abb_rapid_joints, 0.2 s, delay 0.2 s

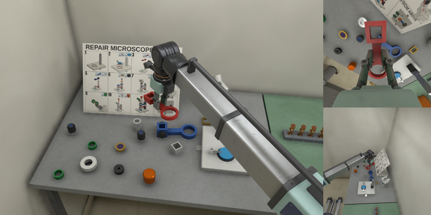R joints 51 97 183 187 1 -90 -6, 587 -661 174, 8 -8 -99, -71 -71 0, 21. Torso joints 587. Base. Camera 486 142 891, 9 -73 -67, -99 -12 1
MoveAbsJ [51.1,97.1,183.2,187.5,0.8,-90.4,-6.2], vmax, fine, tool0;
g_MoveTo 21.1;
Set_torso [587.1];
Set_base [0.0,0.0,0.0];

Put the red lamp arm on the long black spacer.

MoveAbsJ [55.9,100.1,148.5,152.6,-1.6,-92.9,8.2], vmax, fine, tool0;
g_MoveTo 0.0;
